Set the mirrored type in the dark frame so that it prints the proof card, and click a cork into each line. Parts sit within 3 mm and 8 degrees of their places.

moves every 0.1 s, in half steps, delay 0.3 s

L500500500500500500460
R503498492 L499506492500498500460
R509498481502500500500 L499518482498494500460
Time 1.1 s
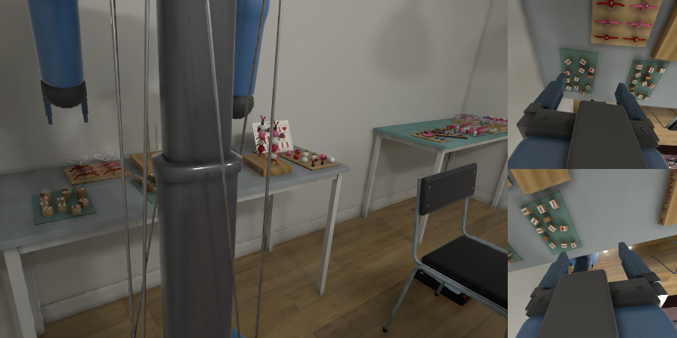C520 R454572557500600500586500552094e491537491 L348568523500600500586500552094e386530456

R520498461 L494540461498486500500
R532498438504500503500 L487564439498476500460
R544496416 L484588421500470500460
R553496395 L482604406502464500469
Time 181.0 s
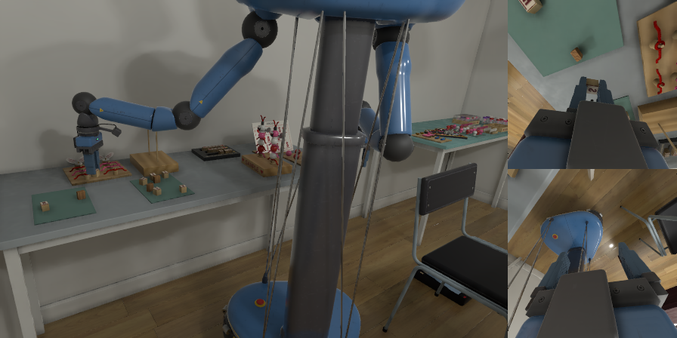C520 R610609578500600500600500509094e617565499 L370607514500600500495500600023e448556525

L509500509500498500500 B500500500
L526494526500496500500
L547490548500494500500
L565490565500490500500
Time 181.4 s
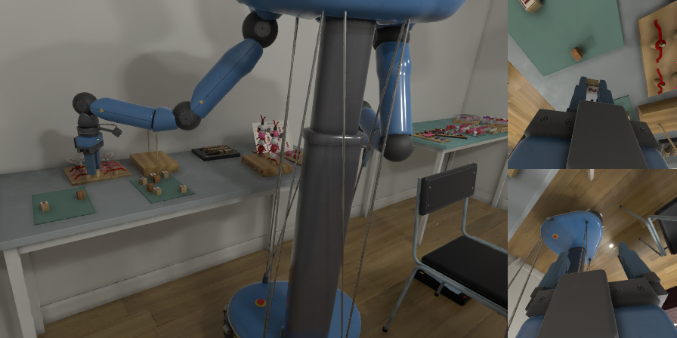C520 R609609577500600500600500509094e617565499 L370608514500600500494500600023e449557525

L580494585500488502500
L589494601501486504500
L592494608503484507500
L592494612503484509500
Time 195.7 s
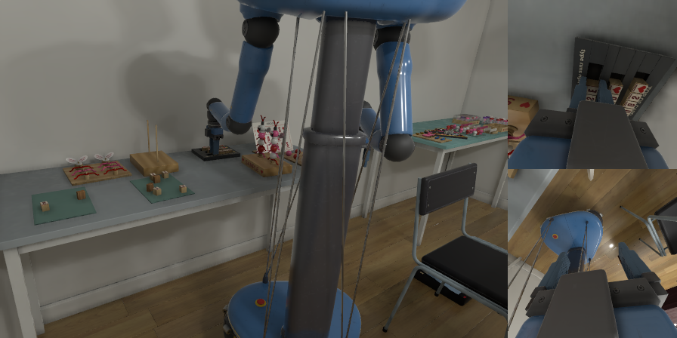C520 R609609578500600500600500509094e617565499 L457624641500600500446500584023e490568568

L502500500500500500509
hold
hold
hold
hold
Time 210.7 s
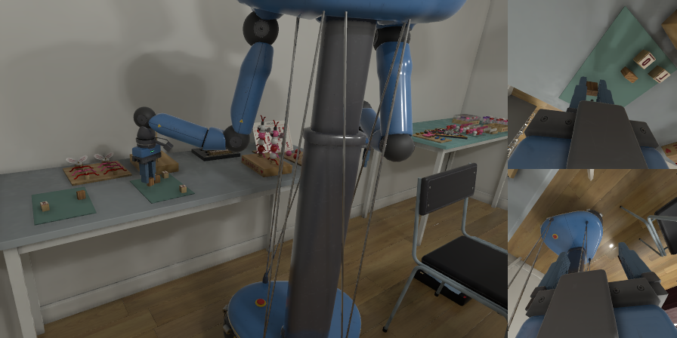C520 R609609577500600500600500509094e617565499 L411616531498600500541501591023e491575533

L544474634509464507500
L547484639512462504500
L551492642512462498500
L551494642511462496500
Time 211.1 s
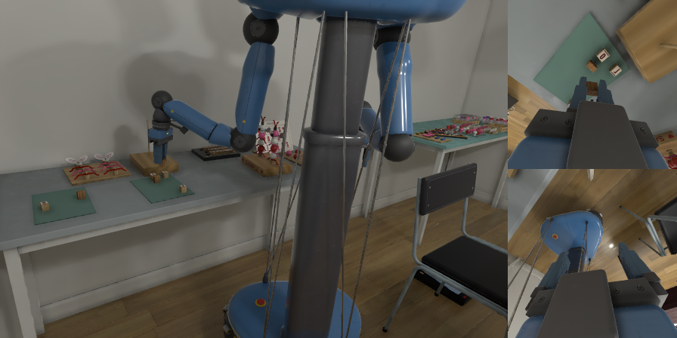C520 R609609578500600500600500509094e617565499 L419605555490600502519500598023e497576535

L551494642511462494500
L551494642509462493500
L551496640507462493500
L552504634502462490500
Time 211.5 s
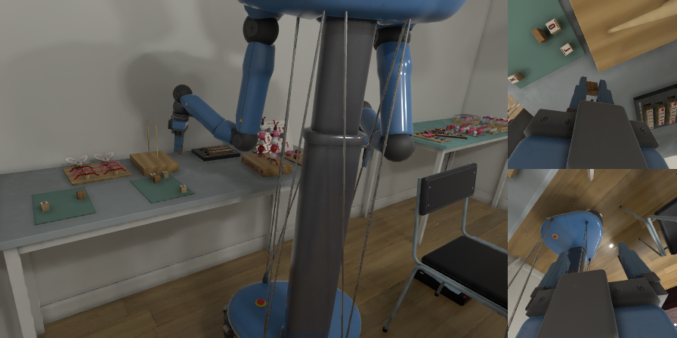C520 R609609577500600500600500509094e617565499 L430603586490599506490493599023e495575541

L552514621496466487500
L543520600494472489500
L532528578493476491500
L523536560495482493500
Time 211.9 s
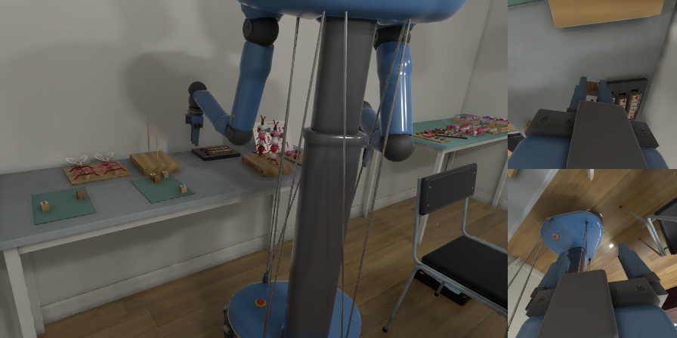C520 R609609577500600500600500509094e617565499 L441603616494600506462492592023e489572555

L513540545496488497500
L506536525
L502526510500498500500
L502514502
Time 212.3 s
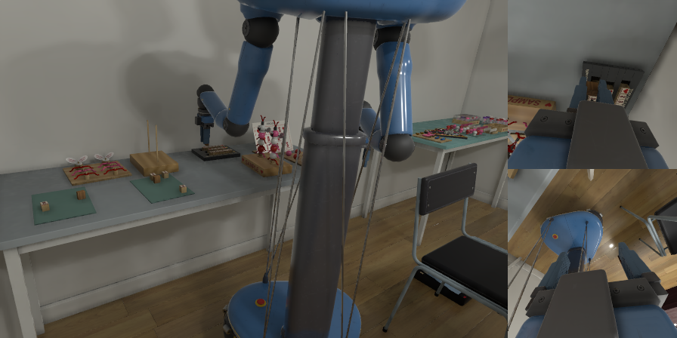C520 R609609578500600500600500509094e617565499 L448610632500600500447500585023e487568565

hold
hold
hold
hold
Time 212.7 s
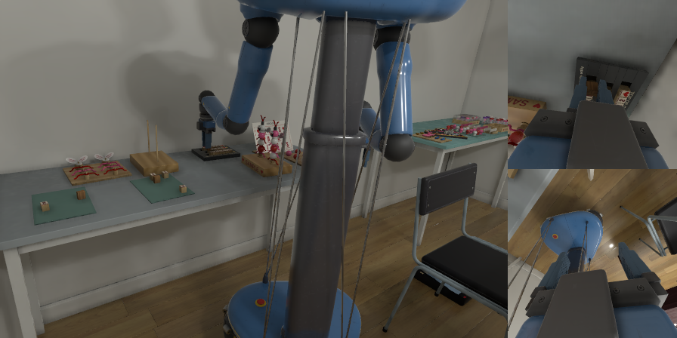C520 R609609578500600500600500509094e617565499 L448615635500600500446500584023e487568566

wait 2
L500510500
L500522500
L500522500
L502518500
L502516500
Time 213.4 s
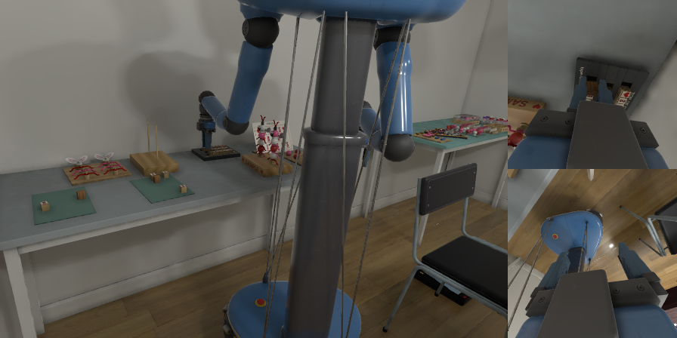C520 R609609578500600500600500509094e617565499 L448617635500600499446500584023e487568566

L502516500
L500514500
L500512500
L500506500
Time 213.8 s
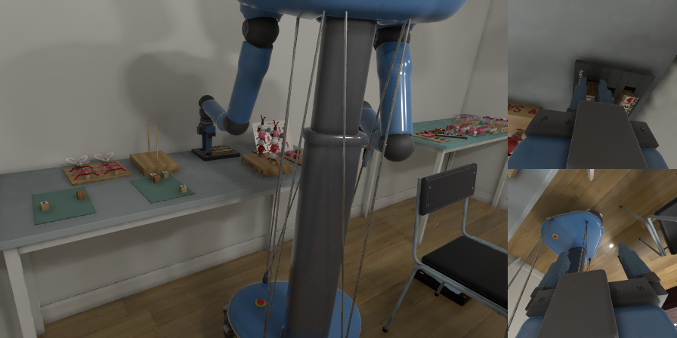C520 R609609578500600500600500509094e617565499 L449621635500600500446500584023e487568565

L500502500
hold
hold
L500506500
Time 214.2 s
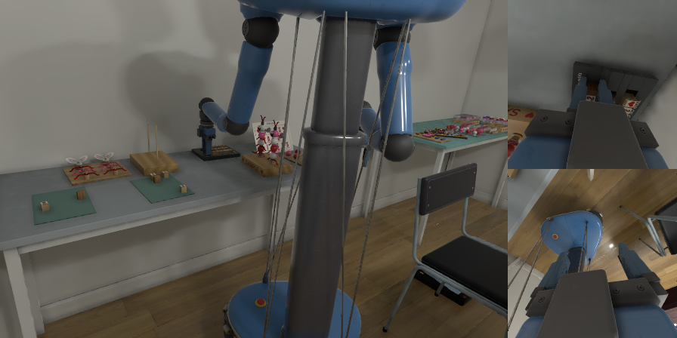C520 R609609577500600500600500509094e617565499 L449623635500600500446500584023e487568565

L500508500
L500512500
L500516500
hold
L500514500
L500508500
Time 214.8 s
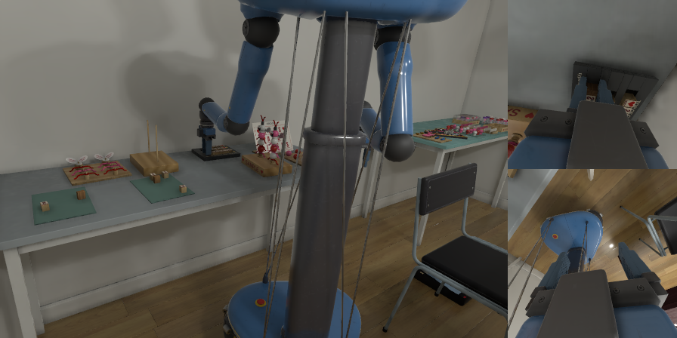C520 R610609577500600500600500509094e617565499 L449623635500600500446500584023e487568565

L500502500
L502498500
L502494500
hold
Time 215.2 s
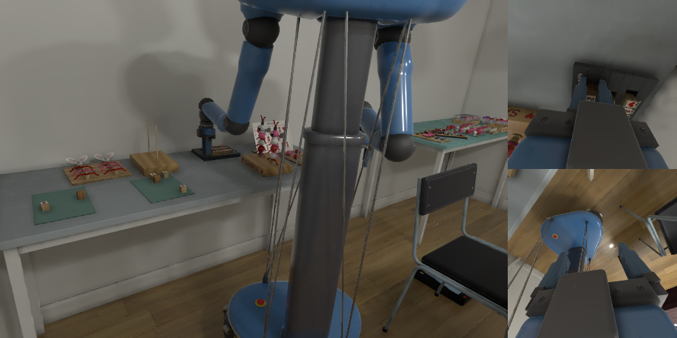C520 R609609577500600500600500509094e617565499 L449623635500600500446500584023e487568565

hold
L500494500500500498510
L500494502500500498509
hold
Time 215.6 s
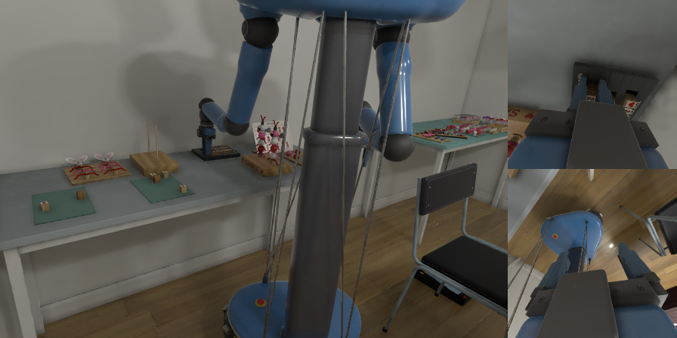C520 R609609578500600500600500509094e617565499 L449623635500600500446500584023e487568565

L502496500500500500500
L502498498
L500486498
L499470496500502500500
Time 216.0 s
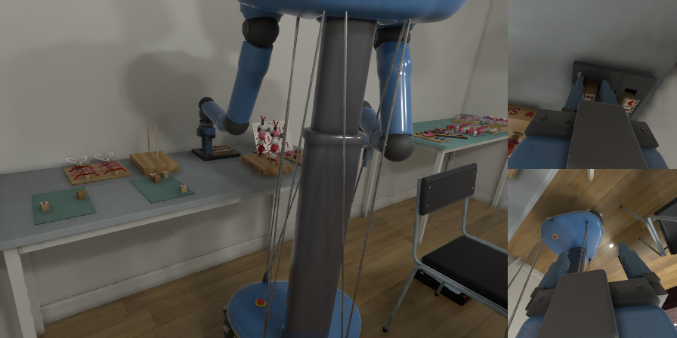C520 R609609578500600500600500509094e617565499 L449623635500600500446500584032e487568565

L493454481500508500500
L484442459500518500500
L466444432504534503500
L452454407505548505500
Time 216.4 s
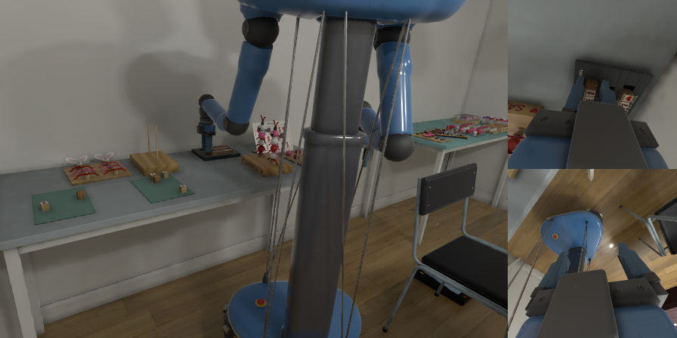C520 R609609578500600500600500509094e617565499 L448616633500600500448500585032e487569564

L443470388505556509500
L438480381504560511500
L438488377500562510500
L441492375496562512500
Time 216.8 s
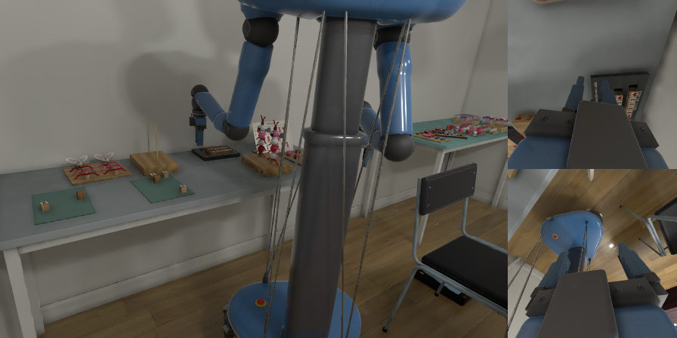C520 R609609578500600500600500509094e617565499 L438606614496600504479495598032e489572553

L443494374494560511500
L443496374493560509500
L443502376489560506500
L446512378488556502500
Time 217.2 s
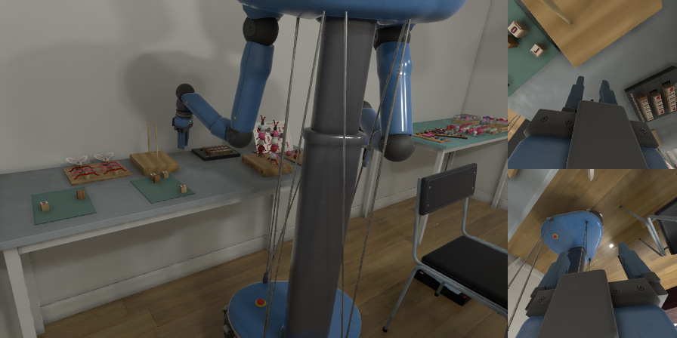C520 R609609578500600500600500509094e617565499 L426603586491599507526496596032e492575541

L454524394488550496500
L465534412489542490500
L478542434492532489500
L487544453495522491500
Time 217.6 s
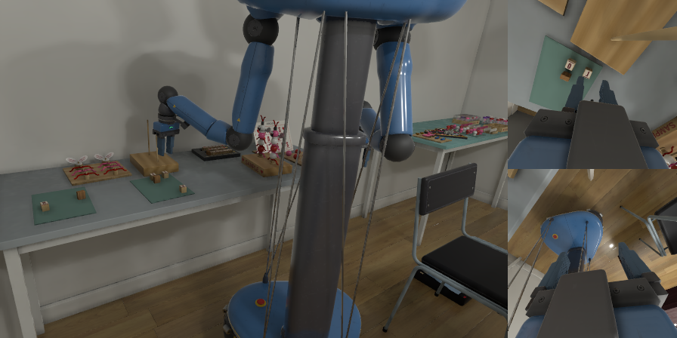C520 R609609577500600500600500509094e617565499 L414606561492600504564502577032e491575537

L494536473497512495500
L500526488498504498500
L500514498
L500504500
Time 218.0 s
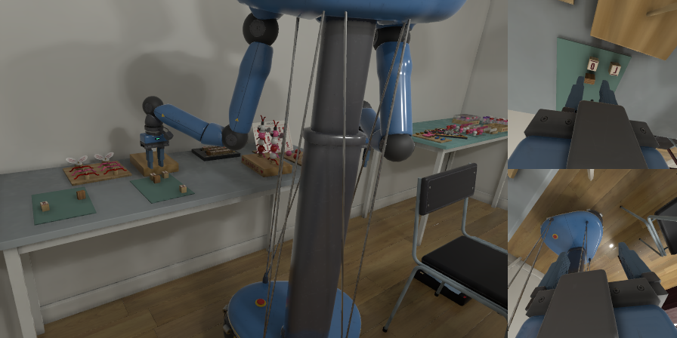C520 R609609577500600500600500509094e617565499 L411615549500600501577500564032e488575536

L500500500
hold
hold
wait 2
L502516500500498500500
